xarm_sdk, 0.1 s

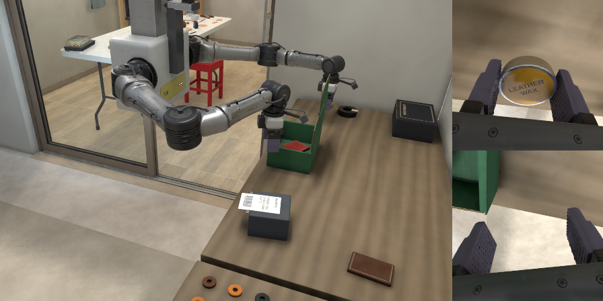R 544 -172 130, 0 0 -100, 42 -91 0, 82. L 656 341 94, 0 1 -100, 1 -100 -1, 57. Base. Camera 814 -1299 739, -31 81 -49, 93 37 3
right.set_servo_cartesian([543.8, -171.6, 130.4, 179.9, -0.3, 25.1])
right.set_gripper_position(738)
left.set_servo_cartesian([655.5, 341.0, 94.4, -179.4, 0.0, 0.6])
left.set_gripper_position(511)
base.move(0.0, 0.0, 0.0)

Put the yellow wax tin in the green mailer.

right.set_servo_cartesian([543.4, -172.2, 130.4, 179.9, -0.3, 25.1])
left.set_servo_cartesian([639.9, 291.8, 113.2, -179.5, 0.1, 0.6])
left.set_gripper_position(461)
base.move(0.0, -0.2, 0.0)
